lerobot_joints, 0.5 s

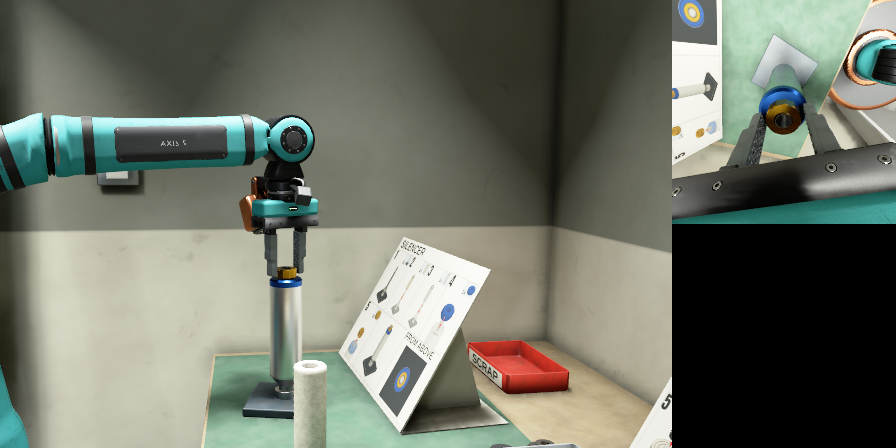R joints -15 -15 103 0 92 -104, 482 111 1070, 0 0 -100, -87 -49 0, 45. Camera 396 -983 1268, 16 98 -11, 99 -16 1
{"j1.pos": -14.7, "j2.pos": -15.1, "j3.pos": 102.6, "j4.pos": 0.1, "j5.pos": 92.5, "j6.pos": -104.4, "grip.pos": 40}

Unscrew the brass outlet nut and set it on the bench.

{"j1.pos": -14.8, "j2.pos": -15.2, "j3.pos": 102.7, "j4.pos": -0.1, "j5.pos": 92.2, "j6.pos": -39.0, "grip.pos": 40}
